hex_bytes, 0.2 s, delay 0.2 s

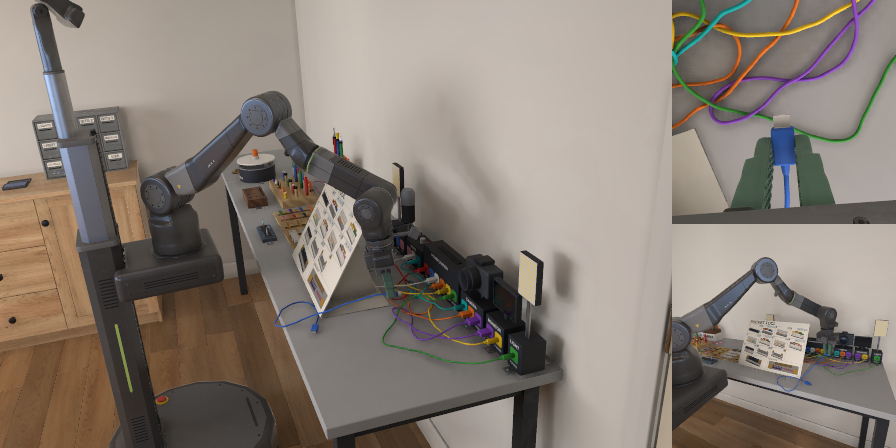R 85 715 1336, 15 99 0, -1 0 -100, 16. Base. Camera 1619, -3 37 93, 100 7 0

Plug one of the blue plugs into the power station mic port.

9EC65889482080970DFFF800800800
